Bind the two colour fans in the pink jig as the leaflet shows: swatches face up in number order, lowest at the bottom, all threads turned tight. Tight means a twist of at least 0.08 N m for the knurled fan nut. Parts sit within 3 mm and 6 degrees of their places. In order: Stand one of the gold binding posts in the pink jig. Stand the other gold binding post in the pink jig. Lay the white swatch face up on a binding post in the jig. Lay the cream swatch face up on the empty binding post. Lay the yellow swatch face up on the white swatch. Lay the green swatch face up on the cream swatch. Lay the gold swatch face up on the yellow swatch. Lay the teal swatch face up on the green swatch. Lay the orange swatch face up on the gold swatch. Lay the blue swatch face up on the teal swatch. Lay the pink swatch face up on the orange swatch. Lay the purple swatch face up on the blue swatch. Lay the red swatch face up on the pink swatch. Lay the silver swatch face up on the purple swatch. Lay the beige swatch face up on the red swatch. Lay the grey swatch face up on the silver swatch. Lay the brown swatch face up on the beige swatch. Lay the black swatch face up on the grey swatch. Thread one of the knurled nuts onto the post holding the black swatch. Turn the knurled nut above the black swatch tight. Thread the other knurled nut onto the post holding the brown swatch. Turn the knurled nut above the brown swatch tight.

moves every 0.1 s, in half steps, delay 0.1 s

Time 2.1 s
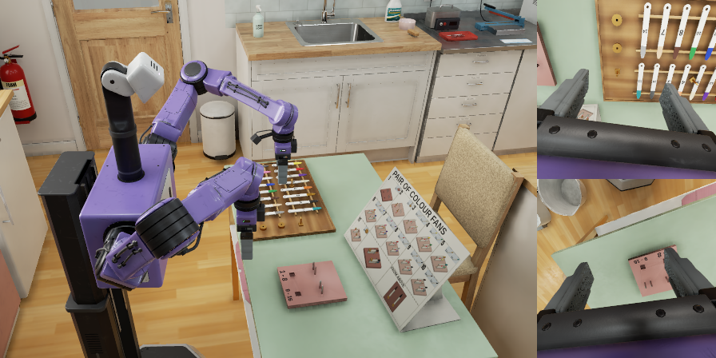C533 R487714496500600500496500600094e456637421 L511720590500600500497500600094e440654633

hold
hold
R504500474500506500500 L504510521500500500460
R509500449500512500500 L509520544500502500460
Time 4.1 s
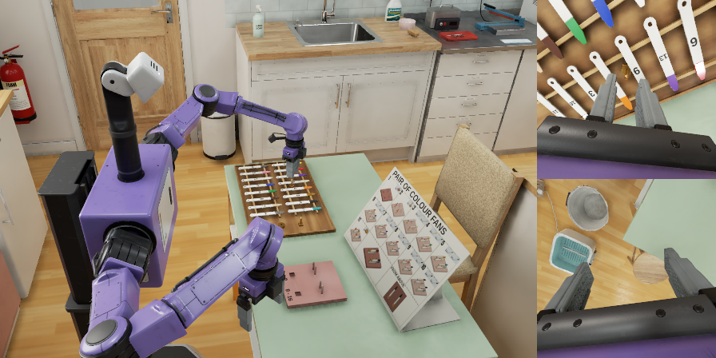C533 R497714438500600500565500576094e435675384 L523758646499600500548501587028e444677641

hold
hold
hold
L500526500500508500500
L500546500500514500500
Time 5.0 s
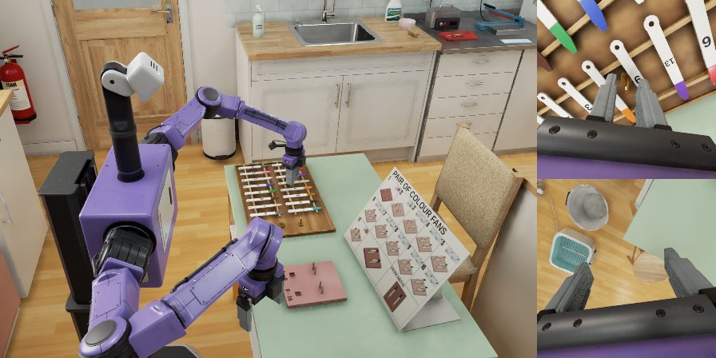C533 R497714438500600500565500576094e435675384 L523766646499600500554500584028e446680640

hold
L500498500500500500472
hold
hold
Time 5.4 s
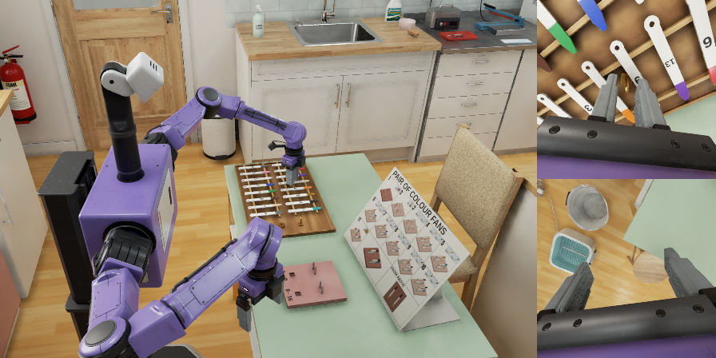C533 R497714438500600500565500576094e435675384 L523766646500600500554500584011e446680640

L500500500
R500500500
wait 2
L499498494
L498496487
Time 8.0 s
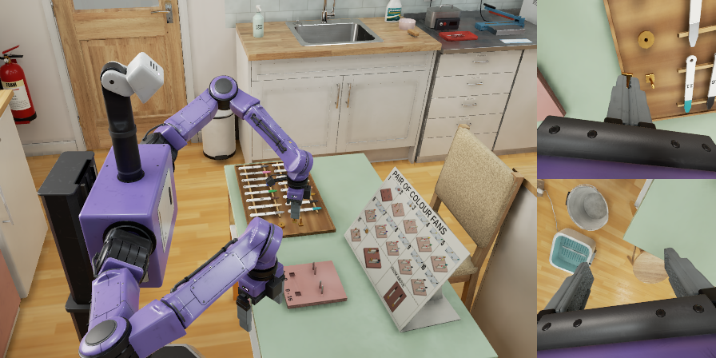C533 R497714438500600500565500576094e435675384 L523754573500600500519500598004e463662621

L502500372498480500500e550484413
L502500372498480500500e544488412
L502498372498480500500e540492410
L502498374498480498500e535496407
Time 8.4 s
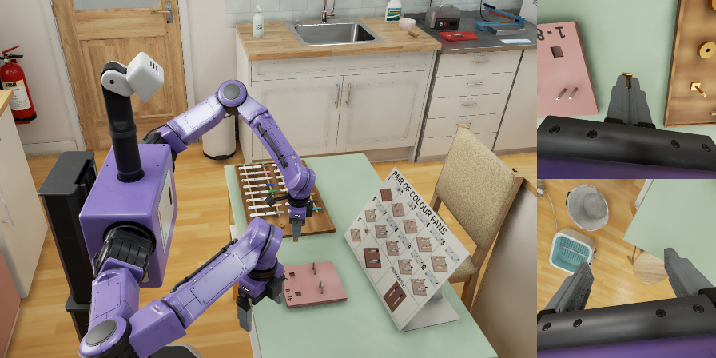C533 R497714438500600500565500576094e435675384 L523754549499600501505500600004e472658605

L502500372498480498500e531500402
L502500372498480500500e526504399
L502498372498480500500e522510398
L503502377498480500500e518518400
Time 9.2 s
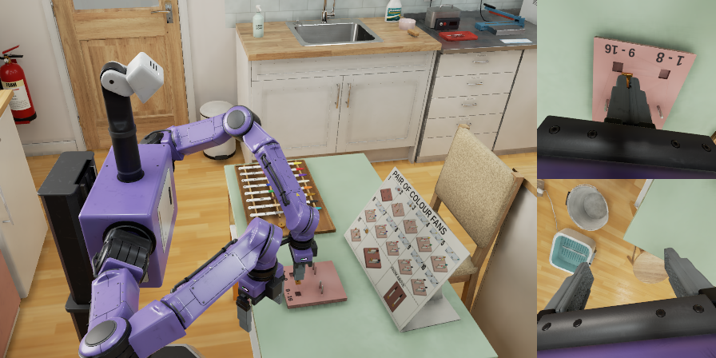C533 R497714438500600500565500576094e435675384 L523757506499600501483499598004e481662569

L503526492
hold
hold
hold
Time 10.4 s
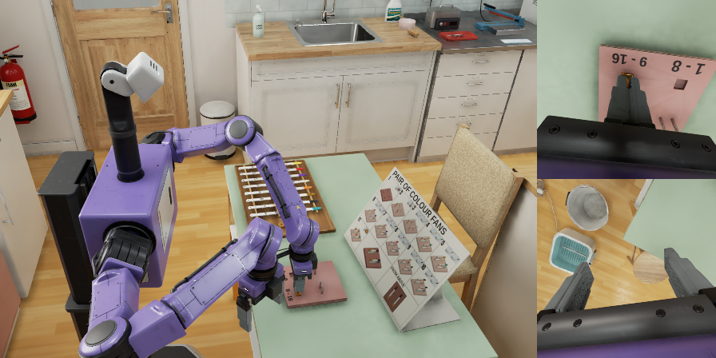C533 R497714438500600500565500576094e435675384 L523764504500600500487500599004e482668565

hold
hold
hold
L500500500500500500524
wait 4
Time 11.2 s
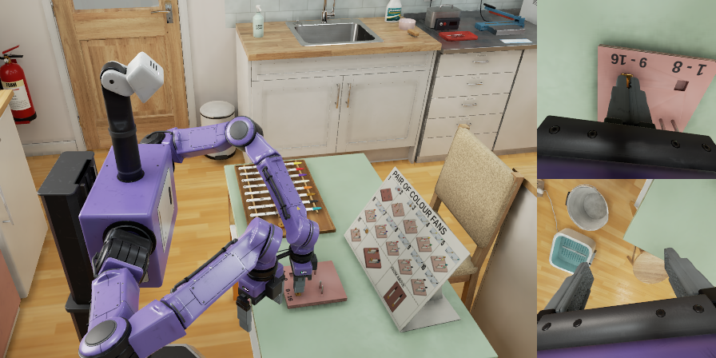C533 R497714438500600500565500576094e435675384 L524765504500600500487500599004e483669565

hold
hold
hold
L500496500
L499474504
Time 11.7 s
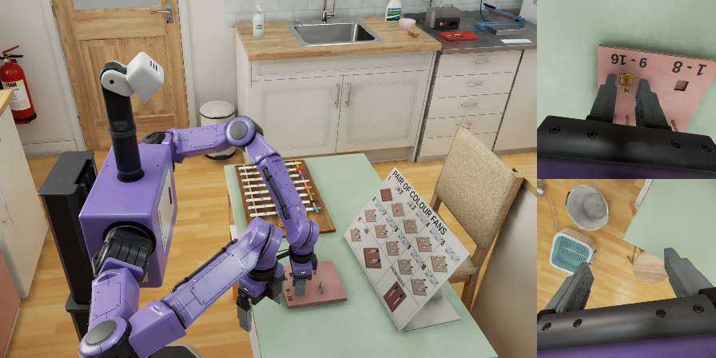C533 R497714438500600500565500576094e435675384 L524765504500600500487500599028e483669565

L499452516
L504442547e489460549
L504450582e487458573
L507468611500498500500e487466589
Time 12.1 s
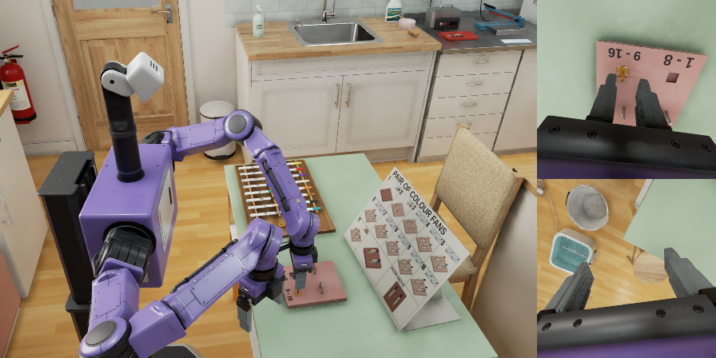C533 R497714437500600500565500576094e435675384 L524757509500600500487500599028e481662572

L507488623e484476593
L508500627502496500500e482486592
L506504627e480492590
L506504627e477496587
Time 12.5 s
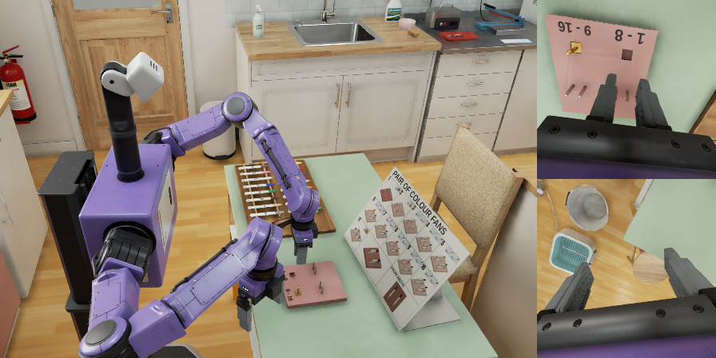C533 R497714438500600500565500576094e435675384 L526755531500600500485500599028e478658590

L506506627500498502500e473500585
L508504627e469504582
L508504627500496500500e466506579
L506504627502496500500e465510575
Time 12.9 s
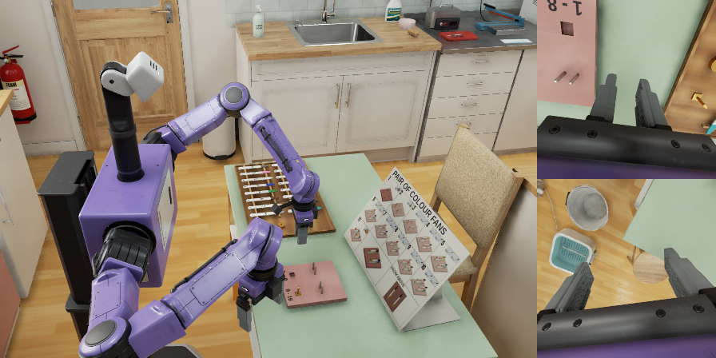C533 R497714438500600500565500576094e435675384 L527755552500600499484501599028e474658602

L507504625e464514569
L506506617502498500500e465516561
L506510607e469518551
L504514580500498500500
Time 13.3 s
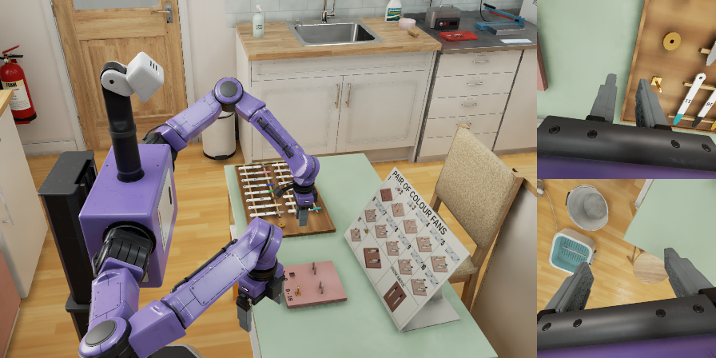C533 R497714438500600500565500576094e435675384 L528756575500600500482500598028e467661615

L503516553
L501512527
L500506510502500500500
hold
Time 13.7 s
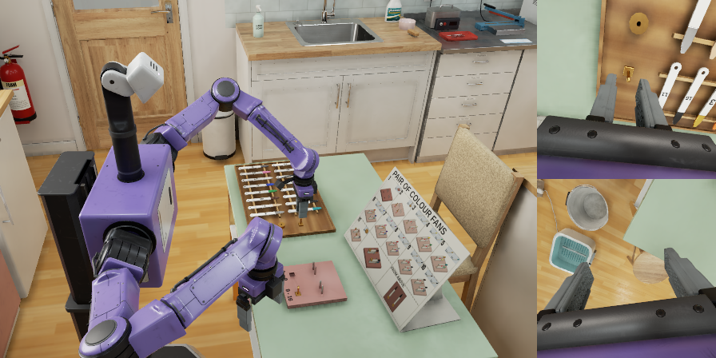C533 R497714438500600500565500576094e435675384 L529759587500600499482501598028e464663621

hold
L500526500
L502548500
L500546500
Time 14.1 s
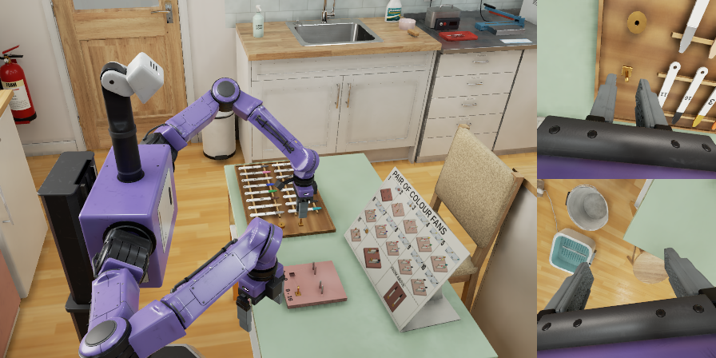C533 R497714438500600500565500576094e435675384 L529761587500600500482500598028e466665620

L502524500
L500506500
hold
hold
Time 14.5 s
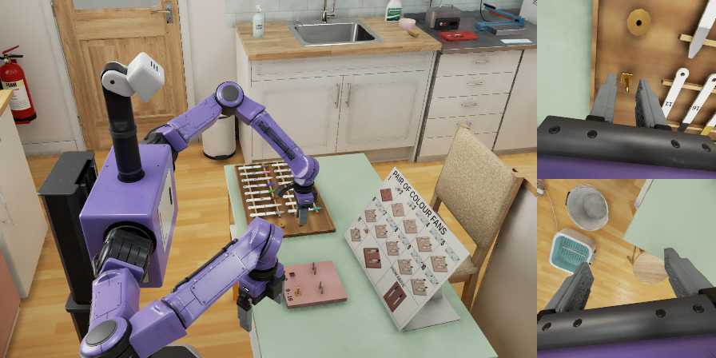C533 R498714438500600500565500576094e435675384 L530766587500600500482500598028e467666619

L500500500500500500472
hold
hold
hold
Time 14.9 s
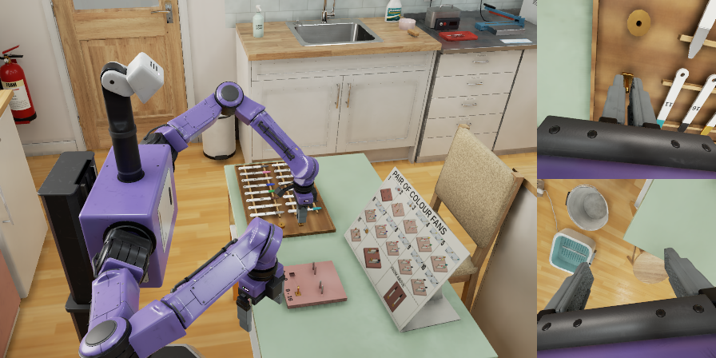C533 R497714438500600500565500576094e435675384 L529766587500600500482500598004e467666619

hold
hold
L500474498
L499450492e485480505
L494434464e489470496
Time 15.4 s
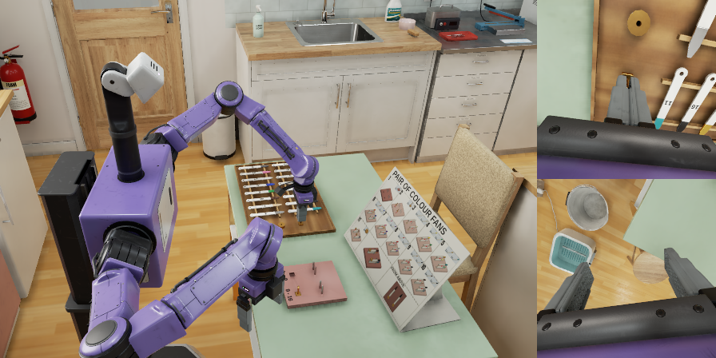C533 R498714438500600500565500576094e435675384 L530764587500600500482500598004e466665619

L489438433e500466478
L487458402e516466456
L484480383e528474442
L481496375e534482435
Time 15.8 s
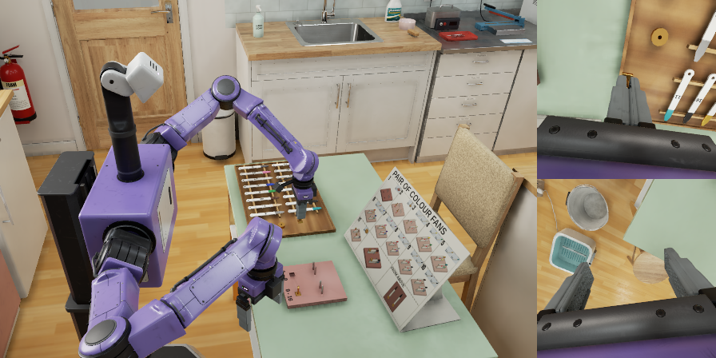C533 R497714438500600500565500576094e435675384 L527754571500600500482500598004e467658613

L481500375e534486431
L481500377e533488427
L483500377e532490422
L483500375e529494418
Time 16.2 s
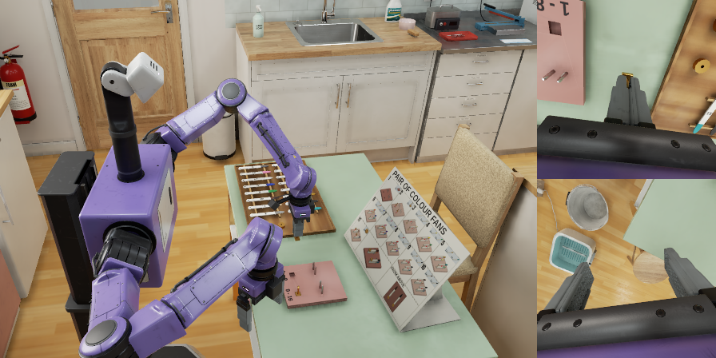C533 R497714438500600500565500576094e435675384 L523754548500600501482499598004e473656599

L483504377e527500417
L485518390e526512423
L487534410
L491544446
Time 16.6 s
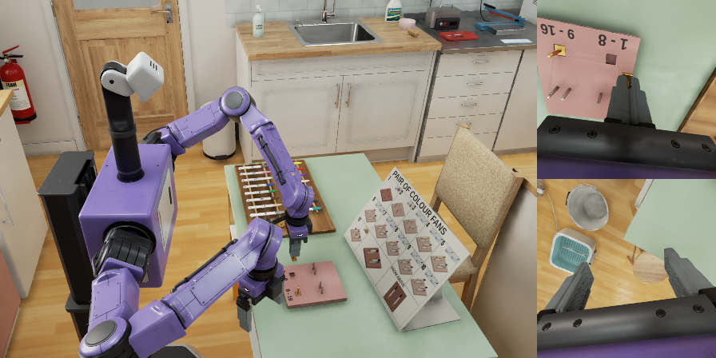C533 R497714437500600500565500576094e435675384 L521756529500600501482499598004e477656588

L496542475
L501528494
hold
L500502502
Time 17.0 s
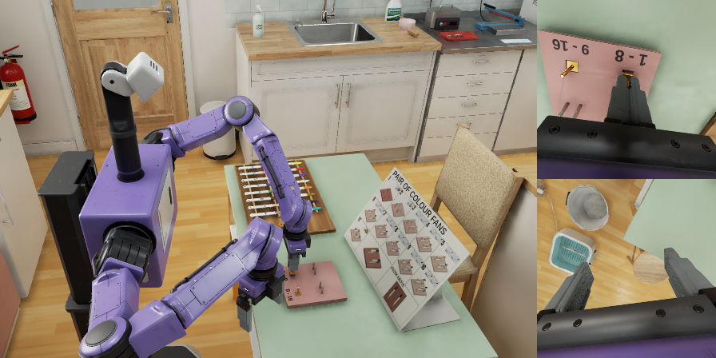C533 R497714438500600500565500576094e435675384 L520762524500600500482500598004e480660580

hold
hold
L500504502
L498506502
L498508502
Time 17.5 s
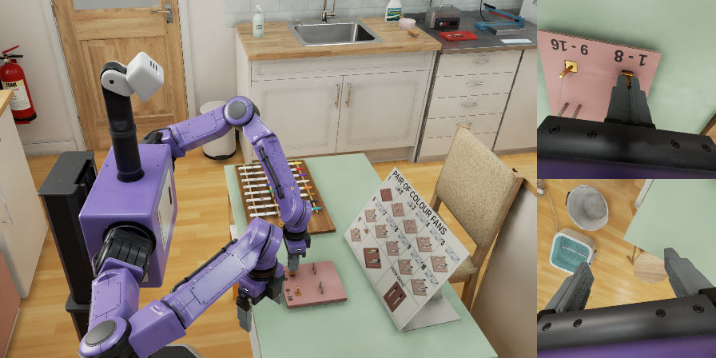C533 R497714438500600500565500576094e435675384 L520763524500600500482500598004e480660581

L498508500
L500510500
L500512500
hold
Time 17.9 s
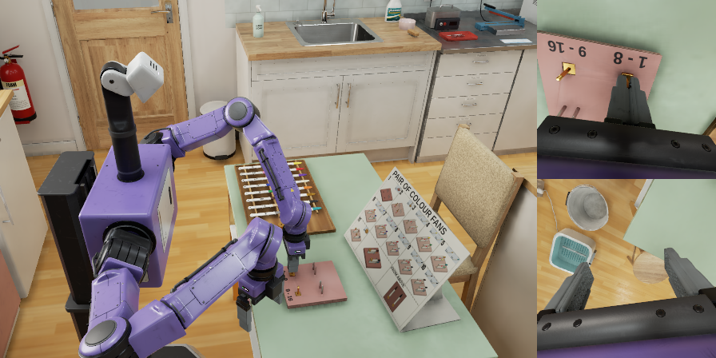C533 R497714438500600500565500576094e435675384 L520765524500600500482500598004e481661580

hold
hold
L500500500500500500524
hold
hold
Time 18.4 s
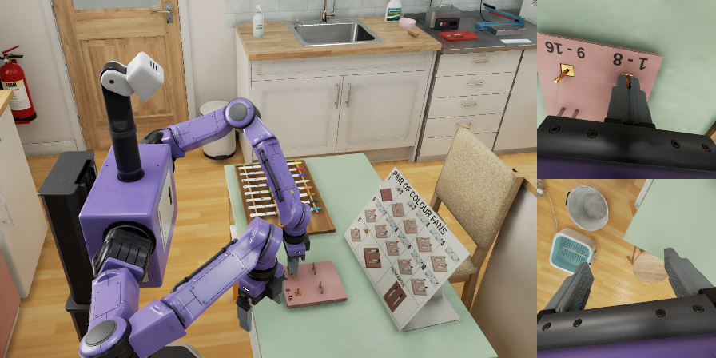C533 R497714438500600500565500576094e435675384 L520765524500600500482500598015e481661580

hold
L500496502
L496474510
L494452523e482472531
L484448556e471462560
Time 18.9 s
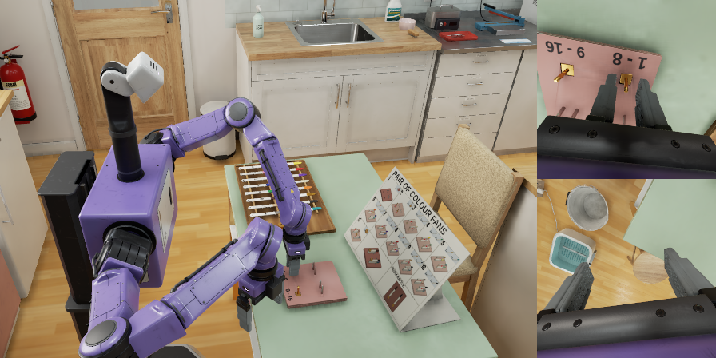C533 R497714438500600500565500576094e435675384 L520764524500600500482500598028e480661580

L474460591e463464583
L467480618e457470596
L466494626e452480599
L466502628e448488599
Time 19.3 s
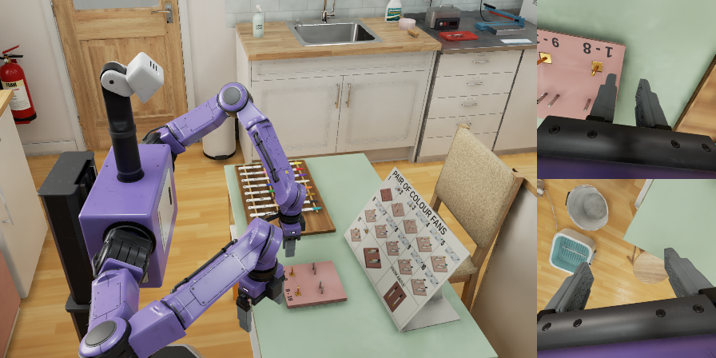C533 R497714438500600500565500576094e435675384 L515756542500600500482500598028e472653599

L466504628e442496598
L464504628e436500597
L464504628e429506593
L463504630e423512590
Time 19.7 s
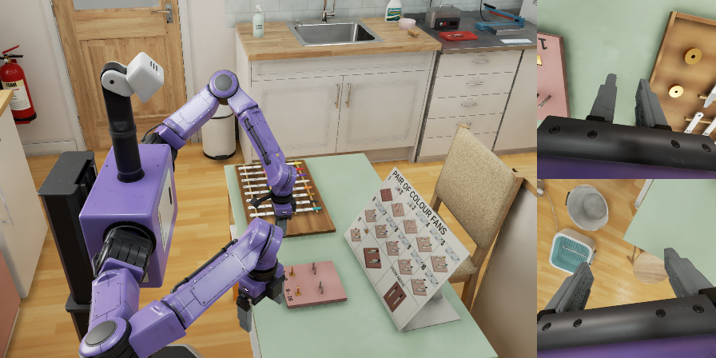C533 R497714438500600500565500576094e435675384 L509757565500600499482501598028e460653617

L465504630e416520587
L464504628e411526582
L464504628e406534575
L464504628e403540568
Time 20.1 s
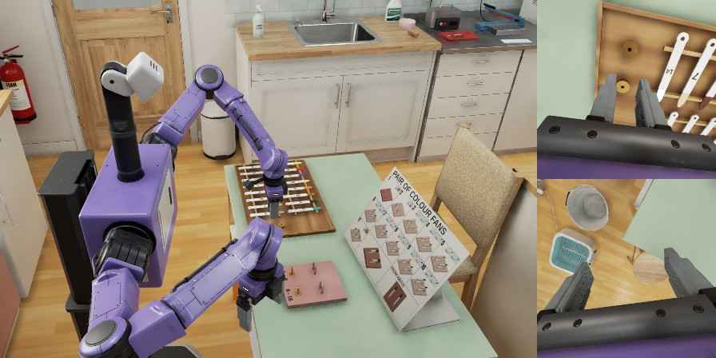C533 R497714438500600500565500576094e435675384 L504757586500600499482501598028e448656630

L463504630e400546560
L463504630e405542546
L464506626502500502500e436484507
L462506623e476414461
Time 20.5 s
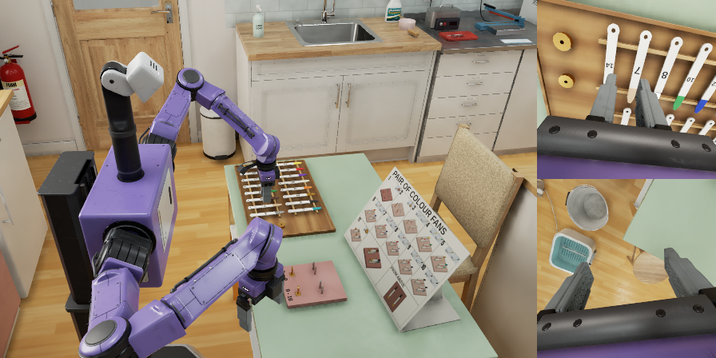C533 R497714438500600500565500576094e435675384 L497758612500600499482501598028e427664642

L463502630e505388438
L467498632e510414445
L467500630e508452465
L467512620e511480482
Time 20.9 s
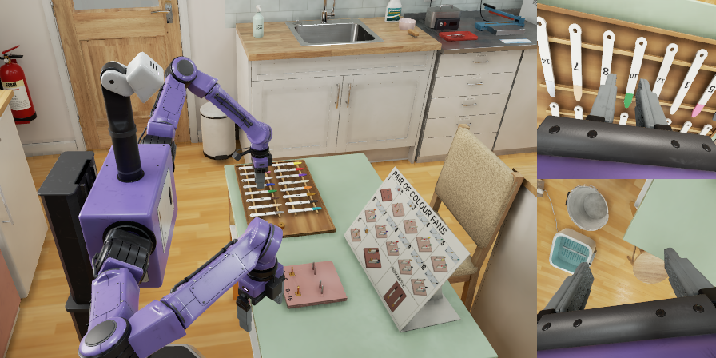C533 R497714437500600500565500576094e435675384 L491758632500600499482501598028e427650634

L470522604e520494491
L481532572e529504497
L491534541e531506497
L496526513e523506498
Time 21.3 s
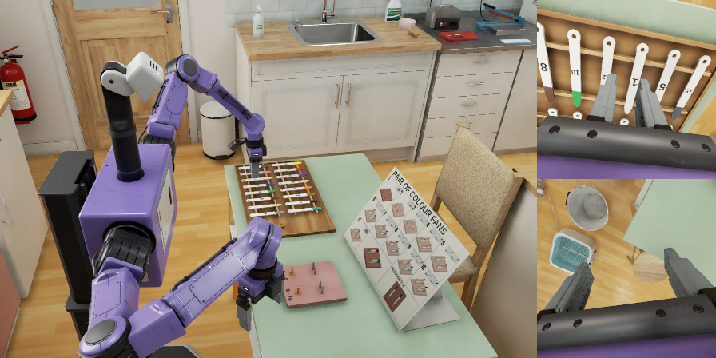C533 R497714438500600500565500576094e435675384 L486763652500600499482501598028e431648632

hold
hold
hold
hold
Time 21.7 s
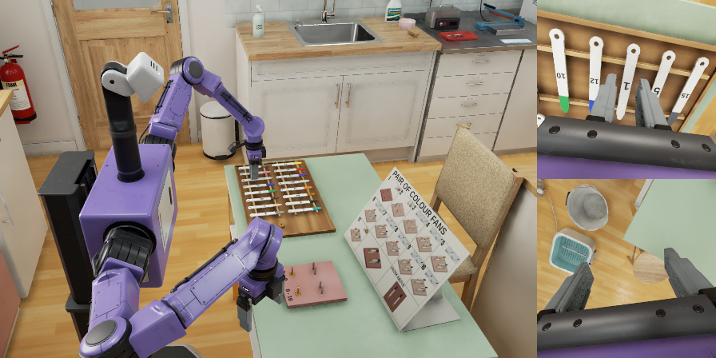C533 R497714438500600500565500576094e435675384 L485765653499600500482500598028e433649632

L500516502e514504498
L498530502e525508496
L498528502e523508498
L500516500
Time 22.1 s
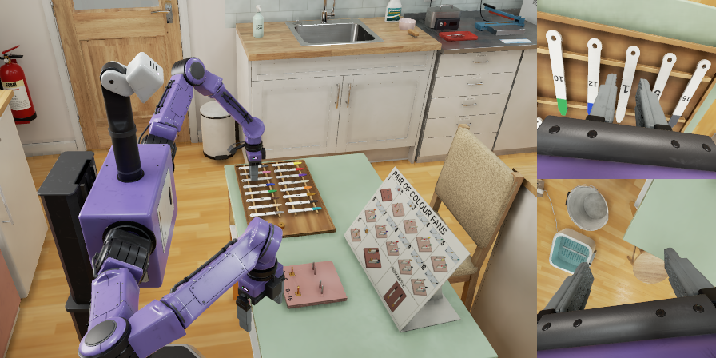C533 R497714438500600500565500576094e435675384 L485767653499600500482500598028e435649632

hold
hold
L500500500
L500500500500500498472
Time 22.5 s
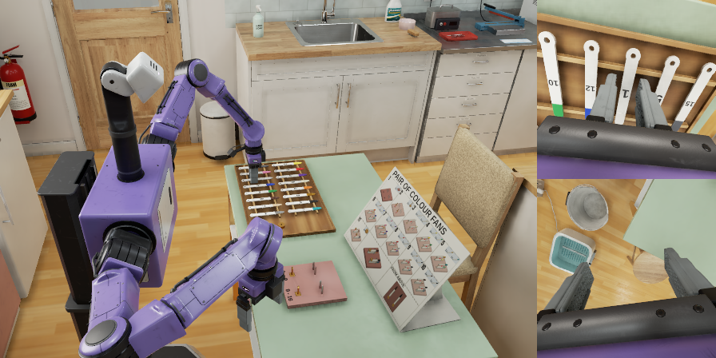C533 R497714438500600500565500576094e435675384 L485769653499600500482500598028e436650632

hold
hold
hold
hold
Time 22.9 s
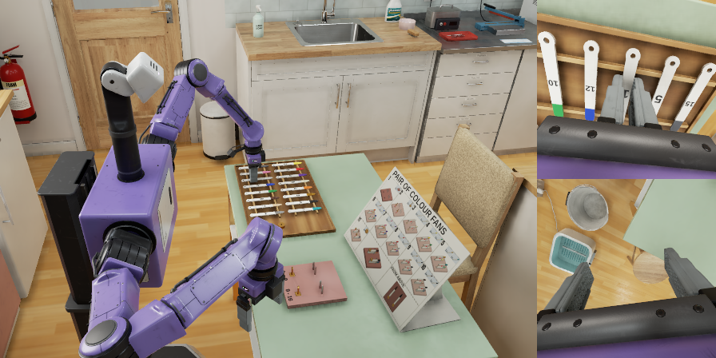C533 R497714438500600500565500576094e435675384 L485770653500600500482500598013e436650632

hold
L503474496
L504448487e500460467
L515432458
L527438426
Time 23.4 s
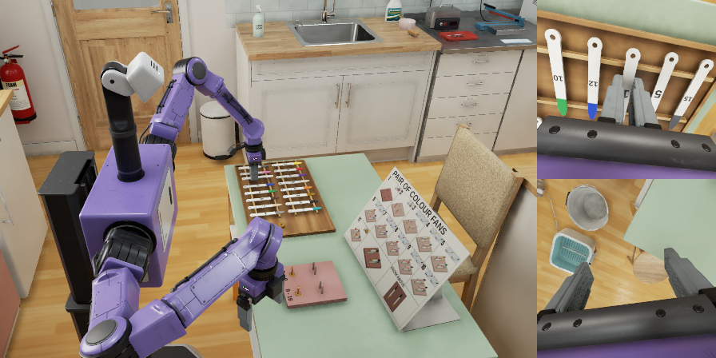C533 R497714438500600500565500576094e435675384 L486764652501600500482500598013e436644627

L538460399
L544482386500500502500
L545498382
L545500380
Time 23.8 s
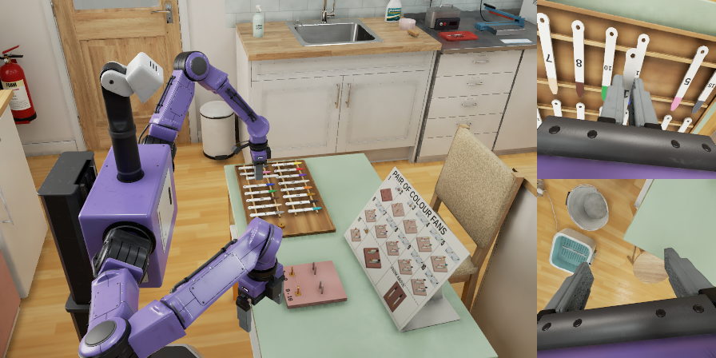C533 R497714438500600500565500576094e435675384 L493757634500600501482499598013e443637615

L546500378
L546500378e544492447
L546500378
L545500380
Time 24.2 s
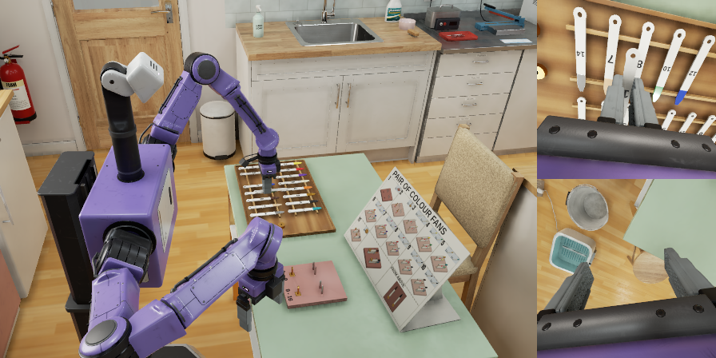C533 R497714438500600500565500576094e435675384 L501757611499600501482499598013e451635604

L545500380
L547500380
L548500378
L548500378
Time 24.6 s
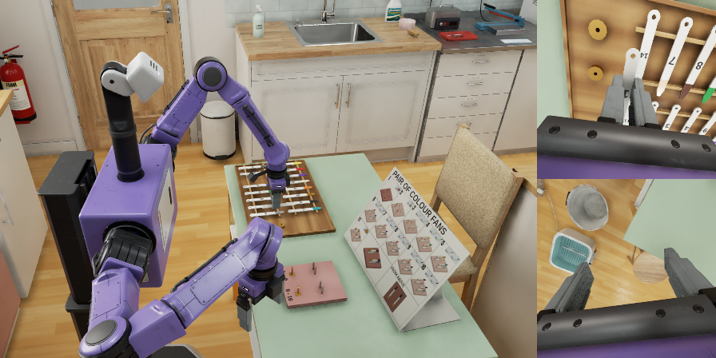C533 R497714438500600500565500576094e435675384 L509757589499600501482499598013e459636591

L548500378
L547500380
L547500380
L547498380
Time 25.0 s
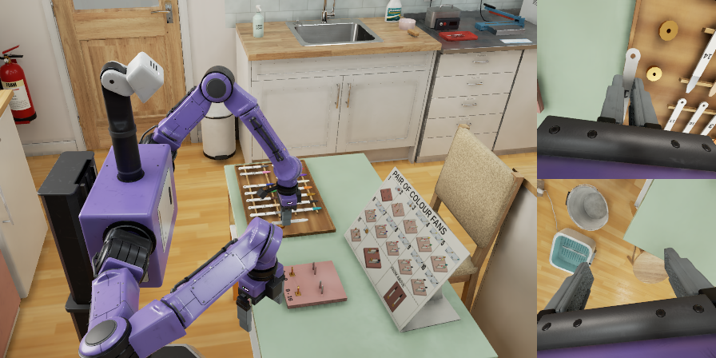C533 R497714438500600500565500576094e435675384 L516757570499600501482499598013e464638581

L546500378e528532446
L541504379e529536448
L536510387
L530512398
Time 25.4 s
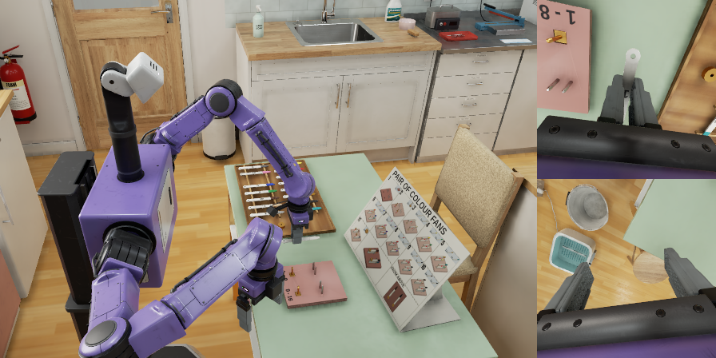C533 R497714438500600500565500576094e435675384 L525758545499600501482499598013e470645566

L522514421
L514510444
L507506471
L504502489
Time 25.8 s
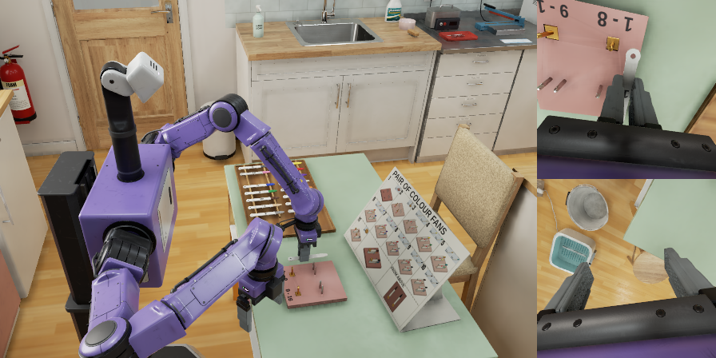C533 R497714437500600500565500576094e435675384 L528760530500600500482499598013e472650559

hold
hold
hold
L502500486
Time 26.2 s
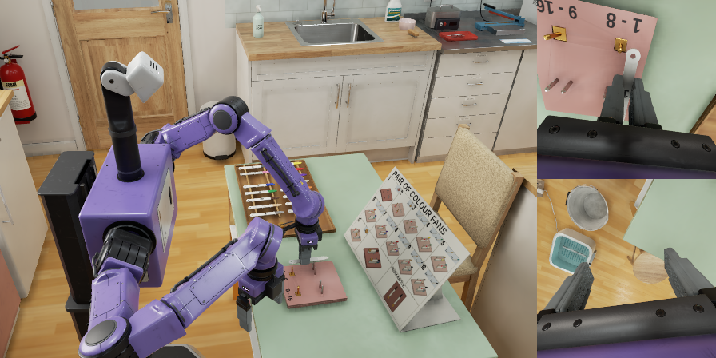C533 R497714438500600500565500576094e435675384 L529760530500600500482500598013e472650559

L502502474e505512495
L502506476e508514499
L502510488e509512508
L502512498
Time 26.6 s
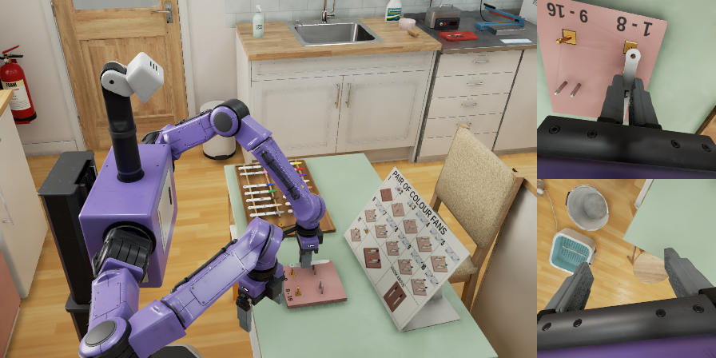C533 R497714438500600500565500576094e435675384 L529761526500600500482500598013e473652558

L500516500
L498524502
L498530500
L500532500
